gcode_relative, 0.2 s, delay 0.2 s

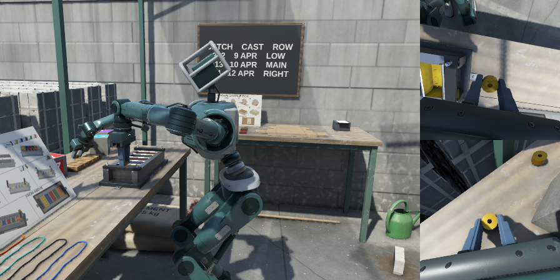R 714 -281 18, 46 -46 -76, -70 -71 0, 29. L 401 267 129, 0 0 -100, 36 93 0, 29. Base. Camera 256 1485 475, -15 -97 -21, -99 15 2

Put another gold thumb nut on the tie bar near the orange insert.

T1 G91 G1 X-3.4 Y1.0 Z19.3 A0.0 B0.0 C0.0 S0.0
T2 G91 G1 X4.7 Y-6.3 Z0.8 A0.0 B0.0 C5.9 S0.4
